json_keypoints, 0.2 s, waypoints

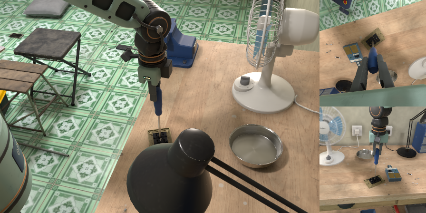R 549 -200 189, 0 0 -100, 74 67 0, 19. Camera 269 -782 775, 32 65 -69, 87 -49 -5
{"arm": {"points": [549.5, -200.5, 309.0, 534.9, -213.1, 188.9, 563.6, -186.9, 189.0]}}

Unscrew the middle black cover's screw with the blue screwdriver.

{"arm": {"points": [552.6, -198.7, 310.5, 542.4, -199.6, 190.5, 562.4, -198.8, 190.5]}}
